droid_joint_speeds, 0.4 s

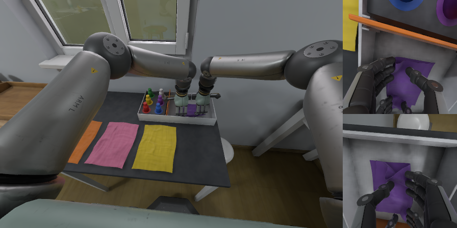R joints 108 12 -127 73 -59 21 -37, 658 -119 39, 10 1 -99, -98 -17 -10, 24, tips 0 -22 145, 23 20 146, 0 20 146, -23 20 147. L joints 109 -6 -132 66 -55 28 -5, 639 -3 36, 9 2 -100, 98 16 10, 24, tips 0 22 145, 23 -20 146, 0 -20 146, -23 -20 146. Torso joints 605. Base. Head 5 48. Camera 135 6 570, 66 6 -75, 9 -100 0

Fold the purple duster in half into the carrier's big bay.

[0.06, -0.01, 0.02, -0.01, -0.07, 0.08, 0.00, 0.80, 0.000, 0.000, 0.000, 0.000, 0.000, 0.000, 0.000, 0.003, -0.001, 0.000, 0.000, 0.000, 0.15, -0.04, -0.14, 0.08, 0.16, 0.15, 0.11, 0.80, 0.000, 0.000, 0.000, 0.000, -0.003, 0.001, 0.000, 0.000, 0.000, 0.000, -0.003, -0.001, 0.000, 0.000, 0.000, 0.000, 0.00, 0.00]
